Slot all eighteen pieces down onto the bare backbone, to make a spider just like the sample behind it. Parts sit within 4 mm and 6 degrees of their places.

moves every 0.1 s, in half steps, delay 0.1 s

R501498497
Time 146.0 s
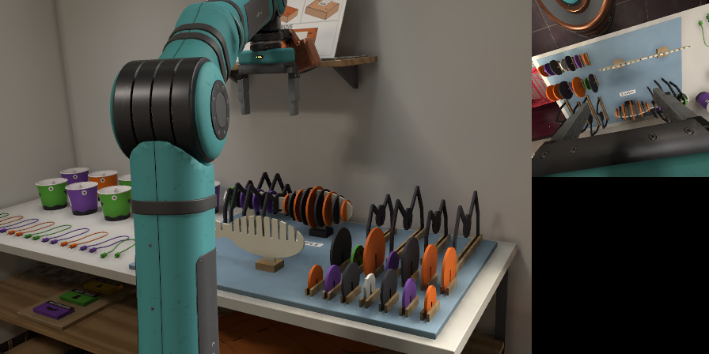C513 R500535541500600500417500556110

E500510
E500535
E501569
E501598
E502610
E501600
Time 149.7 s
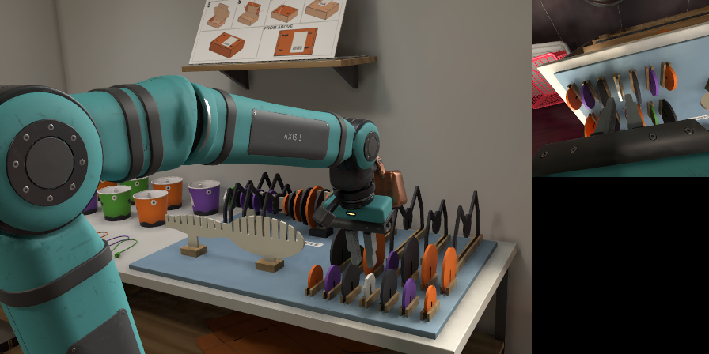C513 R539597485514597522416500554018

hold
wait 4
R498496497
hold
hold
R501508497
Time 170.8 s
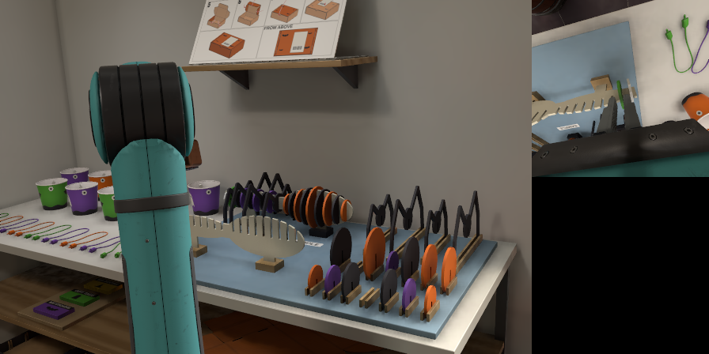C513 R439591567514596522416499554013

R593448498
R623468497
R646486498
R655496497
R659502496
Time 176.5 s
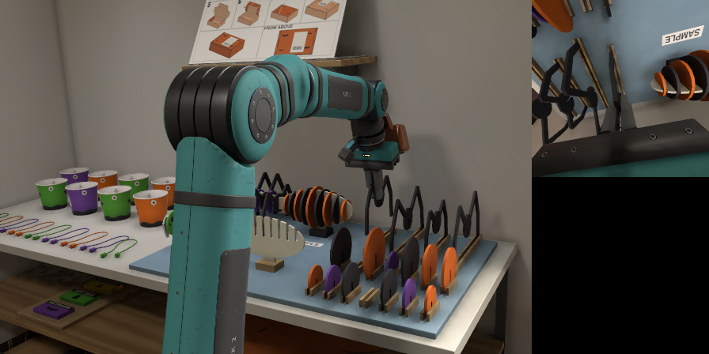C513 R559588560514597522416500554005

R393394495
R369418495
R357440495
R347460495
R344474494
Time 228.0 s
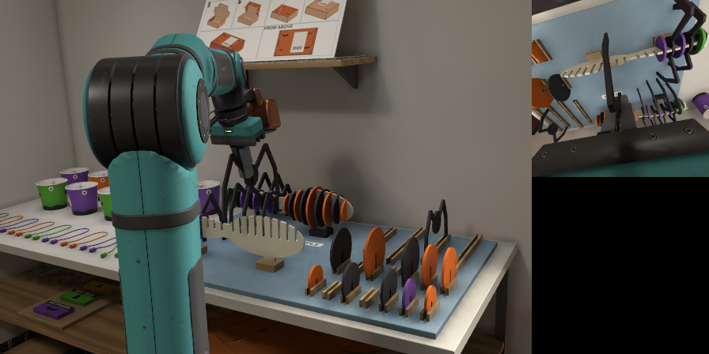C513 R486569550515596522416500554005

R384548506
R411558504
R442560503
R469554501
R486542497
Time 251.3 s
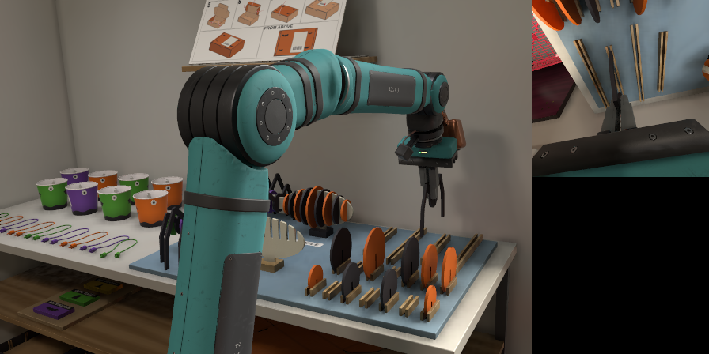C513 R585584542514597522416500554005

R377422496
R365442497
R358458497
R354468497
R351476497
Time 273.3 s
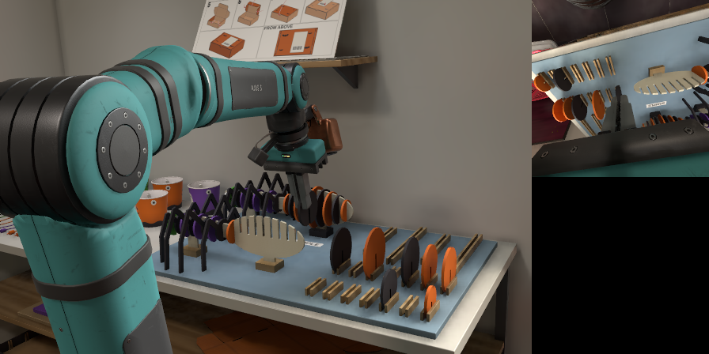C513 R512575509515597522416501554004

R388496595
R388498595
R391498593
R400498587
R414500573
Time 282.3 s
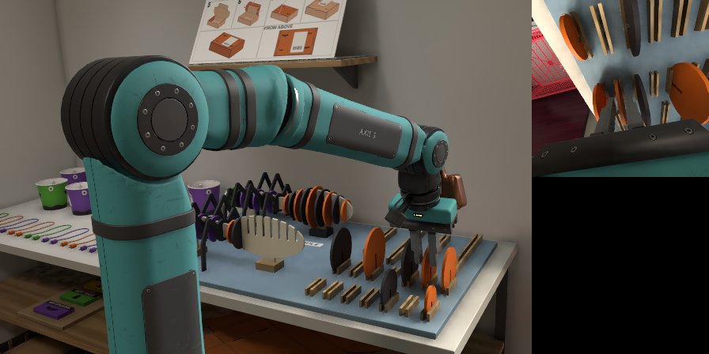C513 R570604499514597522416500554018

hold
R499498498502500499482
hold
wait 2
R499488498
R499474498
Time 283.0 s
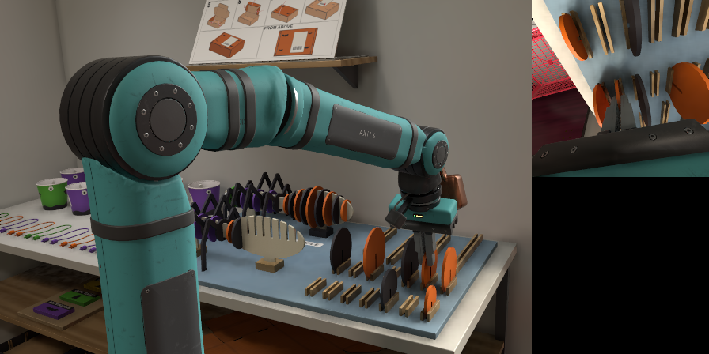C513 R571604499514596522416500554004

R499444498
R497410499
R491380501
R480364506
R461364514
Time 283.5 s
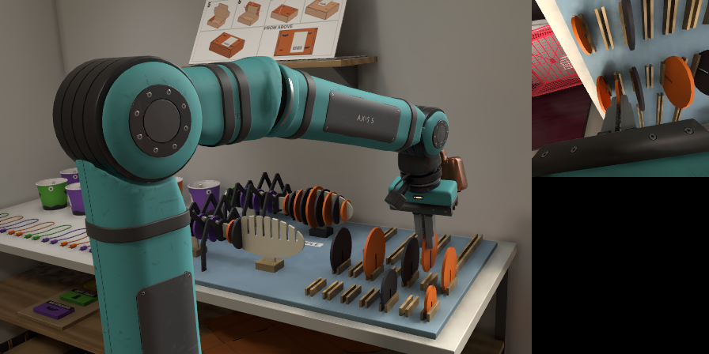C513 R570593499514596522416500554004

R436372524
R409392533
R387416540
R372440546
R365460550
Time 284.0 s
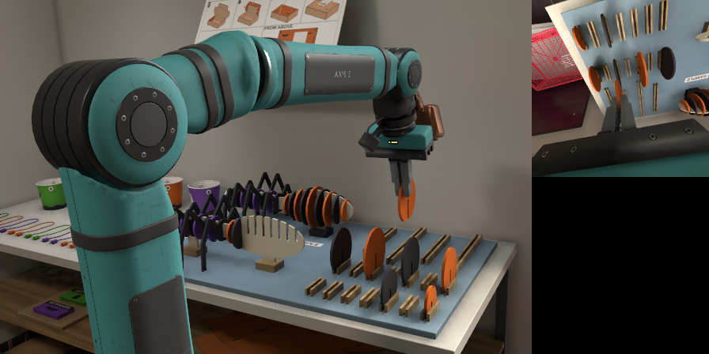C513 R561571503514596522416500554004

R360476551498500501500
R359490552
R357500553
R357508553
R357510553
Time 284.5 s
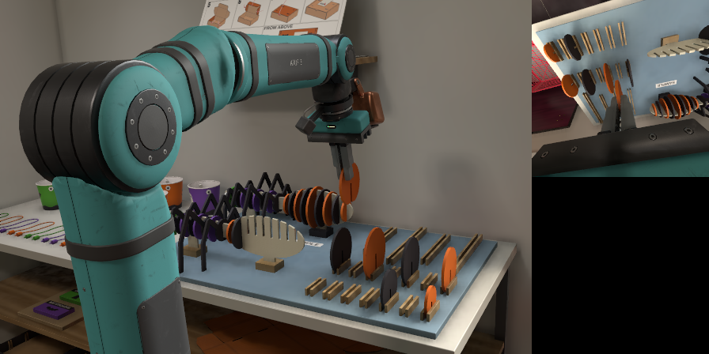C513 R533565516515597521416501554004

R357514553
R357514553
R357514553
R360514551
R367512549
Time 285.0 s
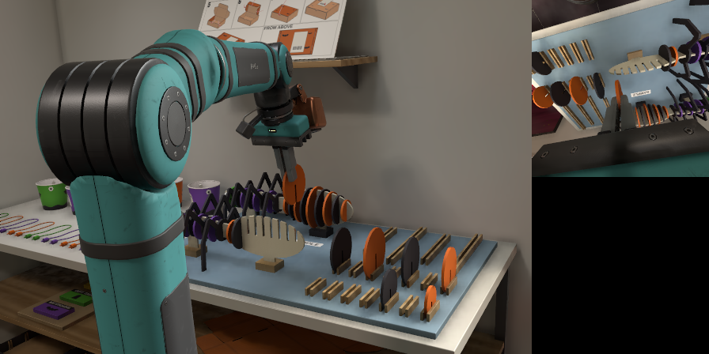C513 R506567528515597521416501554004

R384514542
R407516534
R438520523
R465524512
R485522503
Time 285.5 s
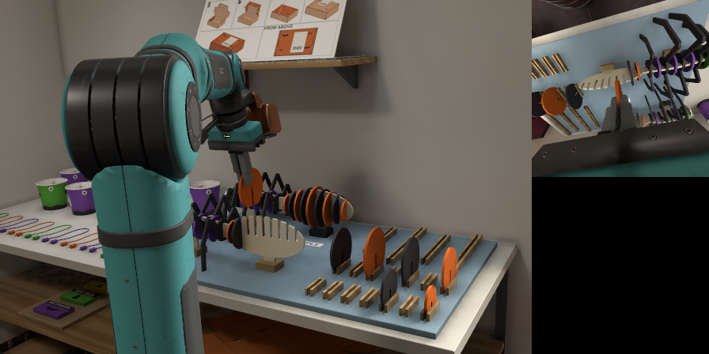C513 R485570537515597521416501554004

R494518499
R501510497
R501504497
hold
hold
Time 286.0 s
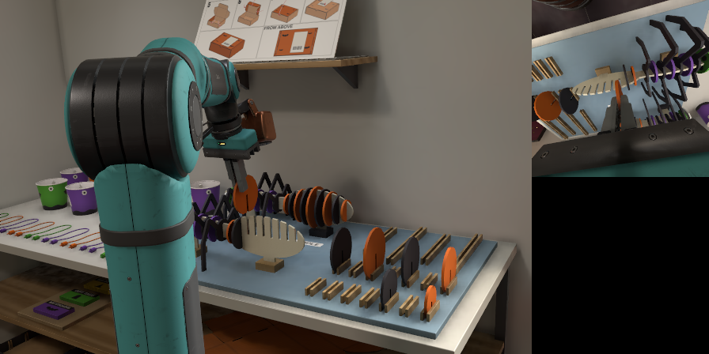C513 R483574538514597521416500554004

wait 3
R502498496
hold
hold
R502504499
R502512499
R502522499
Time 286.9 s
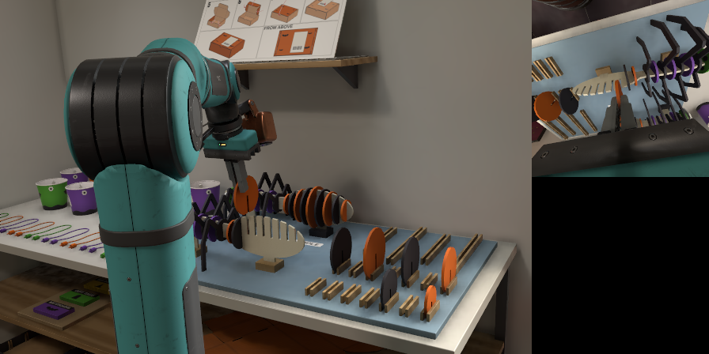C513 R484574538514597521416500554004

R501532497
R501542497
R501552497
R501560497
R501564497
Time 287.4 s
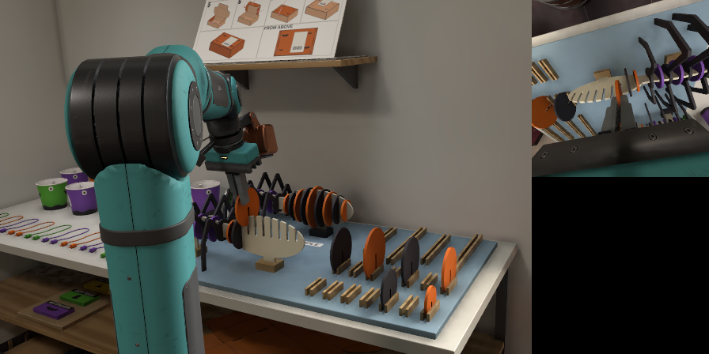C513 R484581538514597521416500554004

R501564497
R501562497
R501550497
R501536497
R502520496
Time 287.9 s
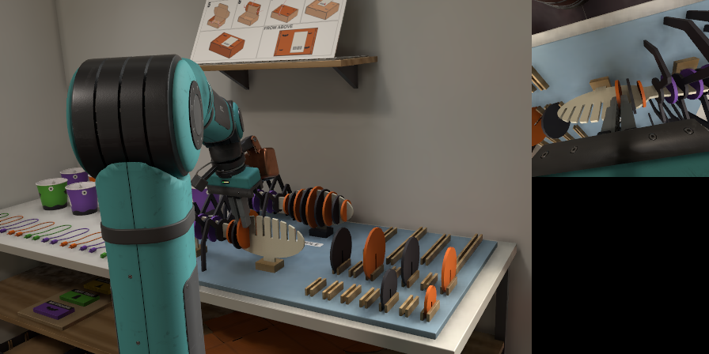C513 R484594538514597521416500554004

hold
hold
hold
hold
R502498496500500500510
R502498496500500500509
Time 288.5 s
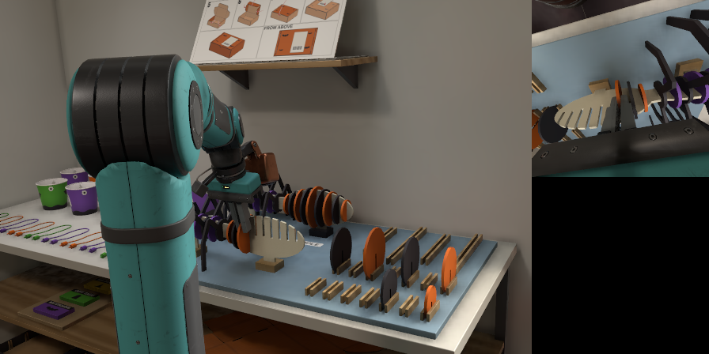C513 R484596538514597522416500554004

hold
R501496497
R501488497
R501474497
R501452497
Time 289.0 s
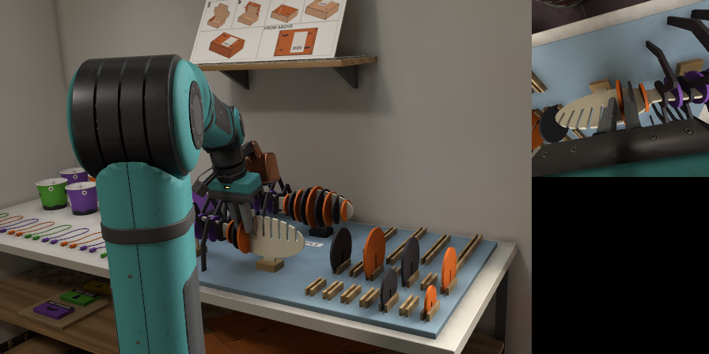C513 R484596538514597521416500554013

R501426497
R508416497
R522420493
R549440486
R582464479
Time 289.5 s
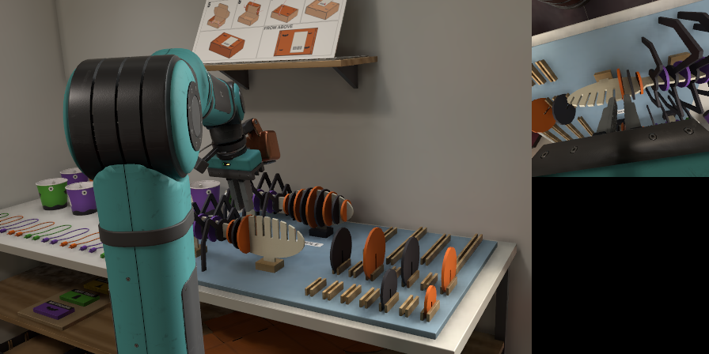C513 R485583538514597521416500554013

R611486471
R629502466
R638514465502500499500
R640518464
R636520466
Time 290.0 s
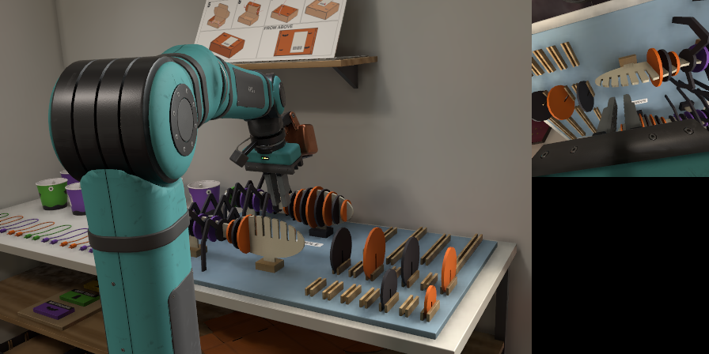C513 R507581531513597522416500554013

R629522466
R612524470
R588530477
R559530484
R532530490
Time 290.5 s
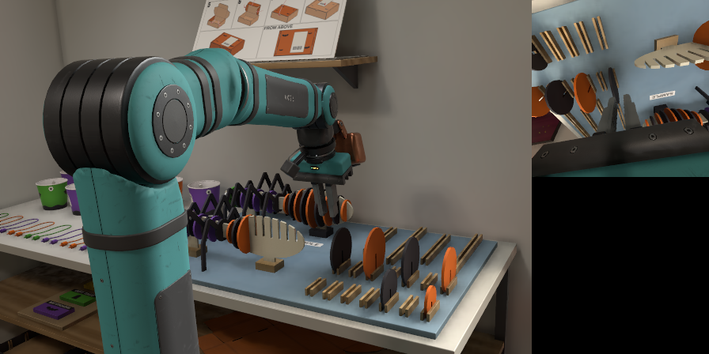C513 R528585525513597522416499554013

R513524494
hold
R499506498
hold
hold
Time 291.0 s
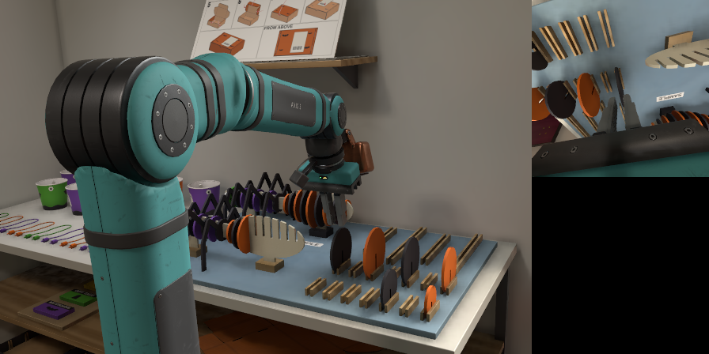C513 R532590524514597522416500554013

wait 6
R499508498500500500505
R497522499
R497544499
R499558498
R499556498
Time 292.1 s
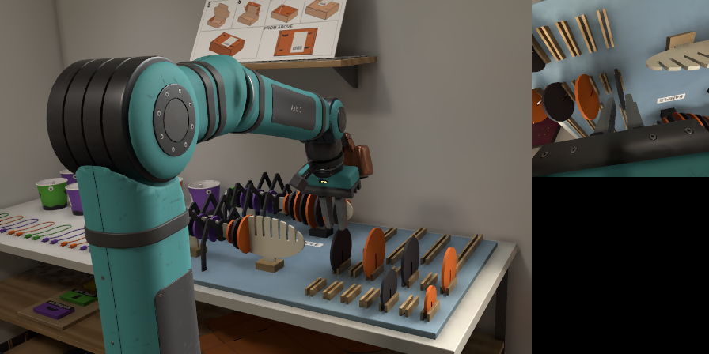C513 R532592524514597522416500554018

R501540497
R499522498
hold
hold
hold
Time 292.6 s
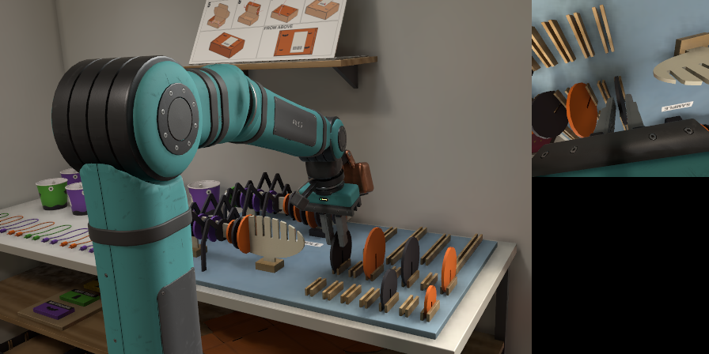C513 R532601524514597522416500554018

hold
R501498497500500500482
hold
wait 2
R499488498
R499472498
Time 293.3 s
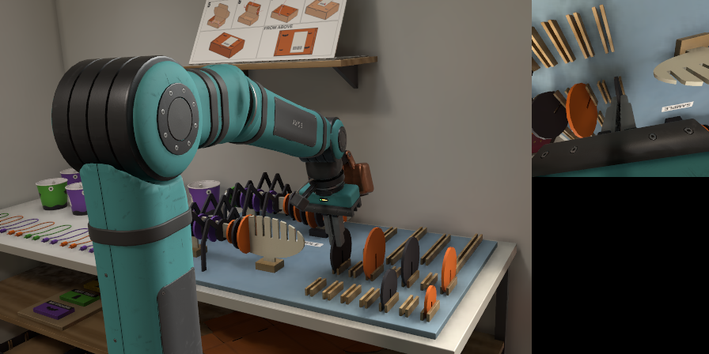C513 R532601524514597522416500554004

R497442499
R494404499
R481378503
R457364507
R427374513
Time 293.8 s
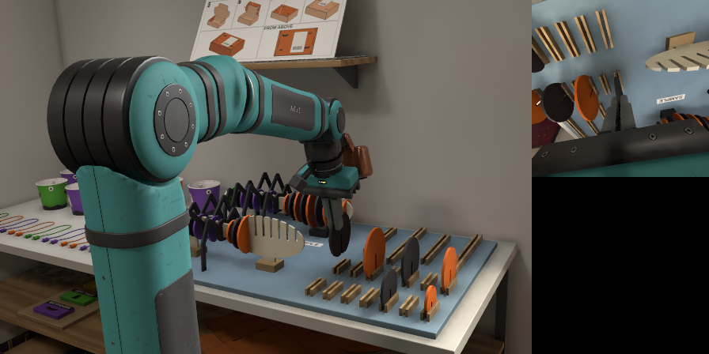C513 R531590524514597522416500554004

R397396519
R374422524
R358446526
R355464528
R358474526
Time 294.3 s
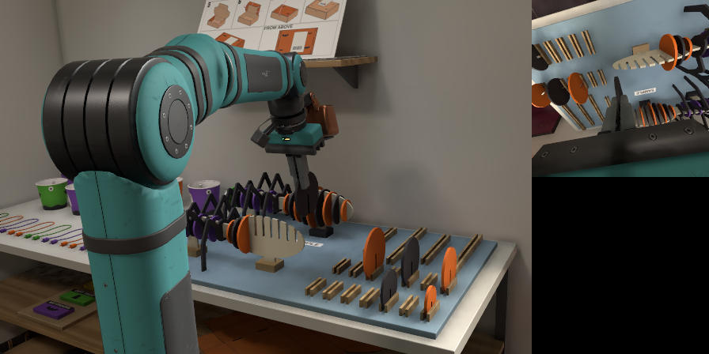C513 R512570529515597522416501554004

R375482522
R400492517
R430504511
R461514507
R482520502
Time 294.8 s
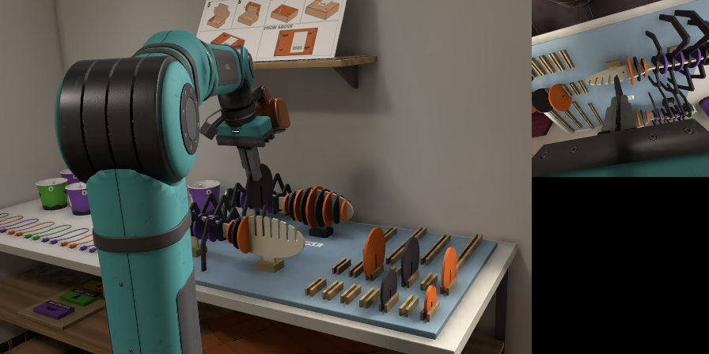C513 R490567535515597522416501554004

R494516499
R499510498
R501504497
hold
hold
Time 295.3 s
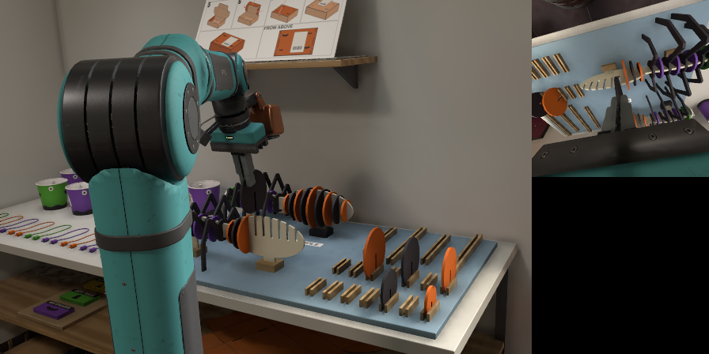C513 R487570536514597522416500554004

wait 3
R501506497
R501514497
R501524497
R499530498501500502500
R499538498
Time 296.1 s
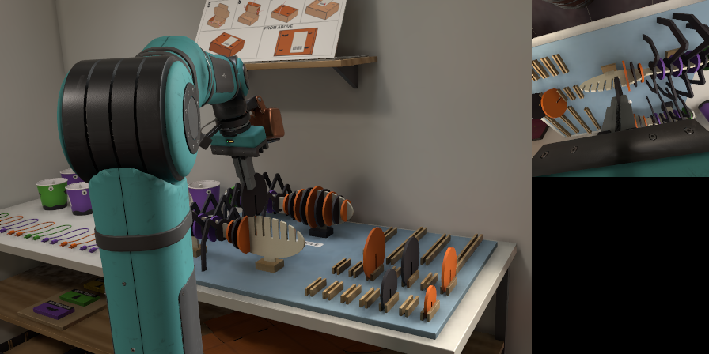C513 R488572535514597522416500554004

R501546497
R501550497
R501552497
R501554497
R499552498
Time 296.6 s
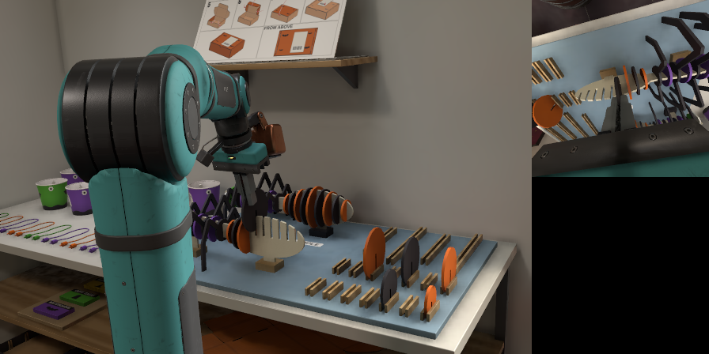C513 R488581536513597522416499554004

R501554497
R499550498
R501544497
R501530497
R502518496
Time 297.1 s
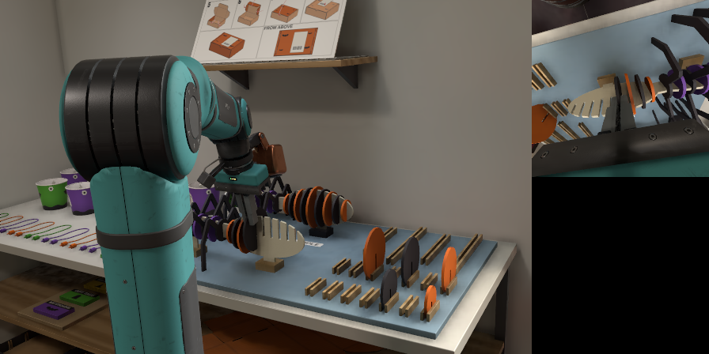C513 R488591536513597522416499554004

hold
hold
hold
R501498497500500500510
R501498497500500500509
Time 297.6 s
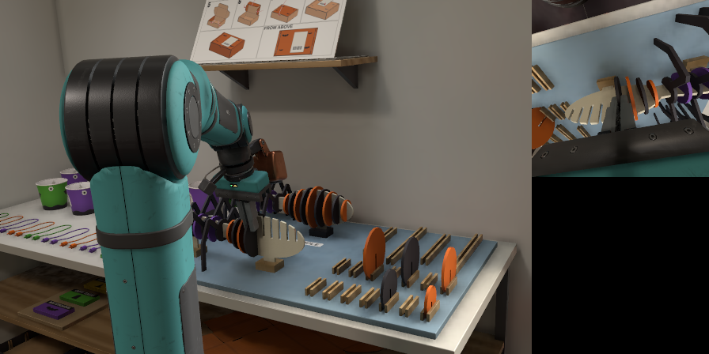C513 R488594535513597522416499554004

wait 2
R501494497
R501482497
R501464497
R501432497
R503408498
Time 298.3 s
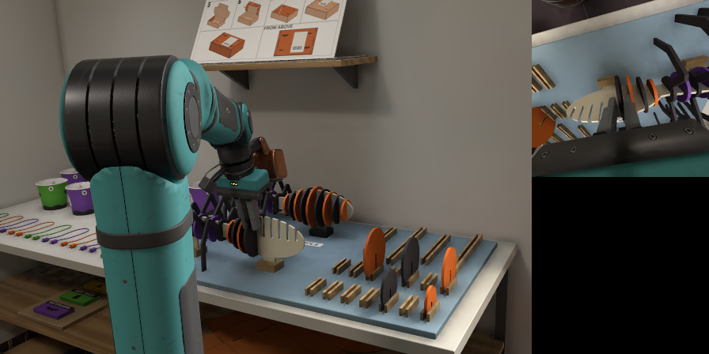C513 R488593535513597522416499554013

R516400492
R537408487
R569432477
R600456469
R623482461
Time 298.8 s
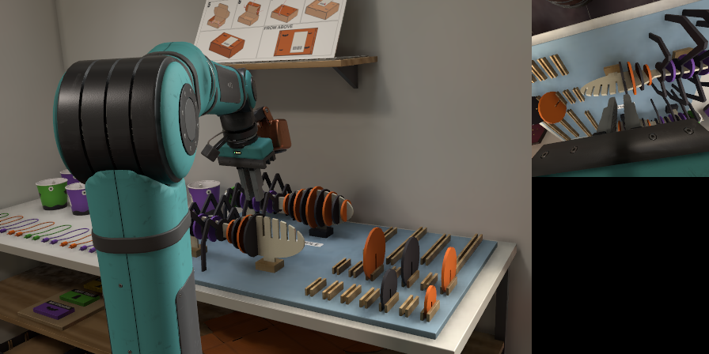C513 R492576534513597522416499554013

R635500457
R638514455
R640522454501500497500
R640528454
R638530455
